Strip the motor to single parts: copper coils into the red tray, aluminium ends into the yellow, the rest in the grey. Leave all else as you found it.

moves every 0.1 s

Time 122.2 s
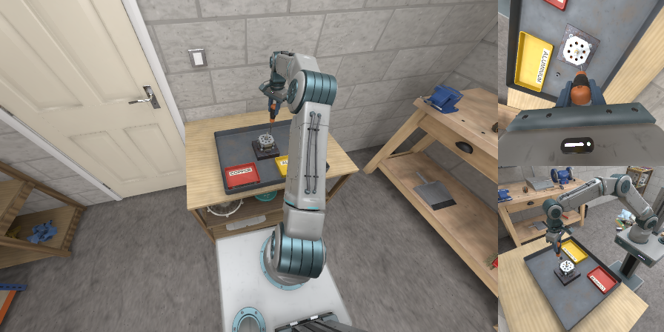C553 R529624434500600500423500563031e537552347

R500505500500440501500
R500505500500440501500e516505502
R500505500500440501500e517506502
R501505500499440501500
R500505500499440501500
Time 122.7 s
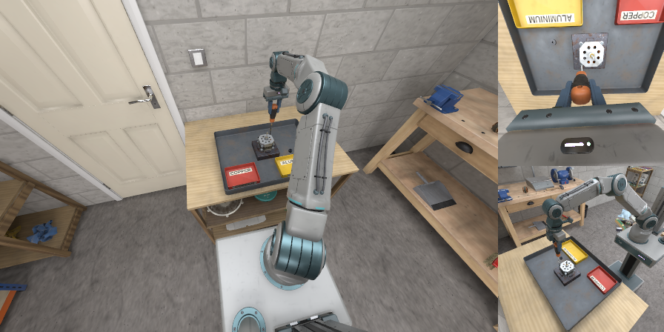C553 R529624434500600500409500459031e543554348

R500505500499440501500
R500505500499440501500
R500505500499440501500
R499505500499440501500
R499505500499441501500e514511505
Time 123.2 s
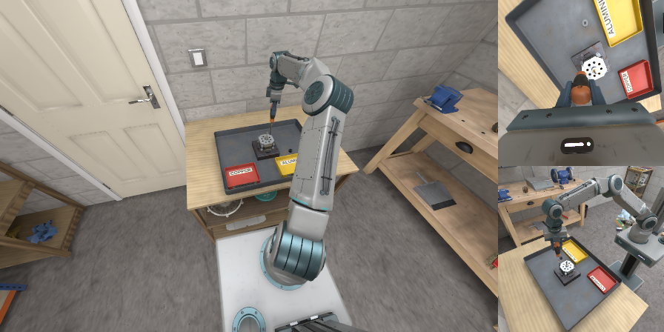C553 R529624434500600501496501400031e549556349

R499505500499440501500
R500505500498440501500
R499505500499440501500
R499504500499446501500
R500498499499473501500
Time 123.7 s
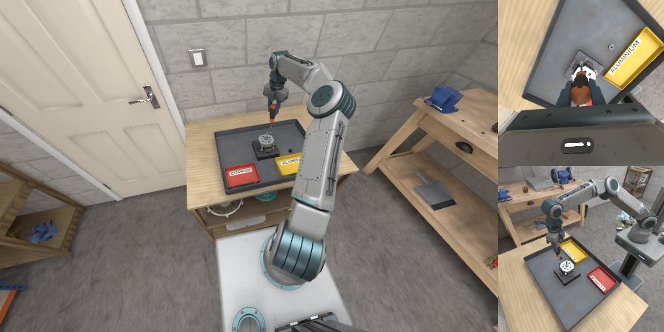C553 R529624435500600500582500443031e554561350

R500492499499504501500
R500491499499532500500
R501495499499550500500e493496500
R501499500499557500500e494495499
R502500499499559499500
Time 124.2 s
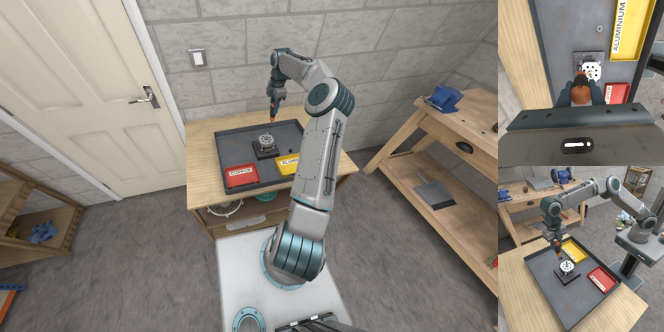C553 R529622434499600499521499402031e551559349

R500499499499560499500
R499499499500559499500
R500500499500559499500
R500500498499560500500e493495498
R500499499499560500500
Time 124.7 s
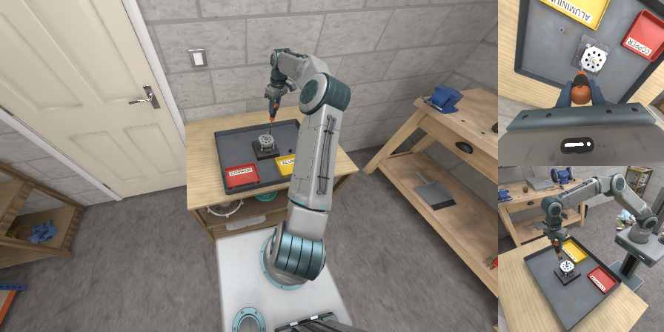C553 R529622434499600499420499439031e546555348

R500500499499559500500
R499500499500559499500
R499499500500559499500
R499499500500559500500
R499500500499560500500e491498499
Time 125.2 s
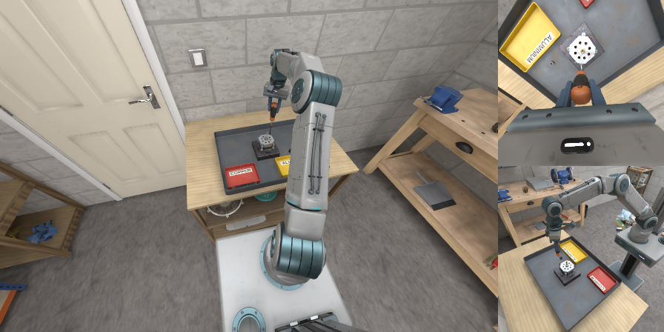C553 R529622433499600499411499545031e539552347

R499500500499560499500
R500500501499559499500
R499499501500559500500
R499499500500559500500
R500500500500559499500
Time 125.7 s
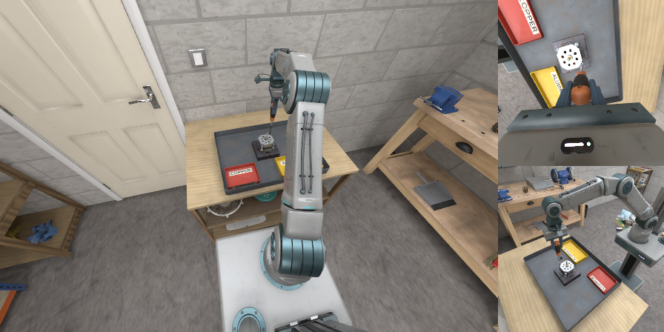C553 R528622434499600499502501600031e533551347

R500500501500558499500e491501501
R500501501500548500500
R500502501500535500500
R500506500500519500500
R500510500
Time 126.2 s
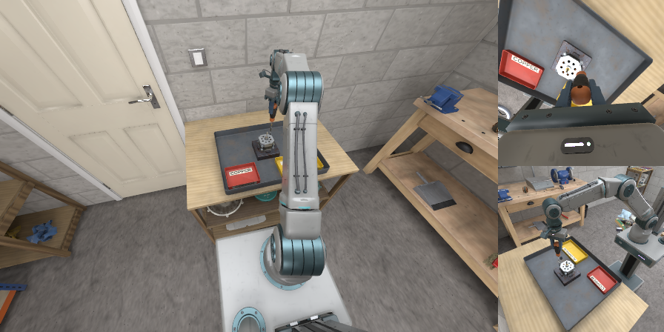C553 R529624434499600500563501578031e530551347

R500507499
R500504500
hold
hold
hold
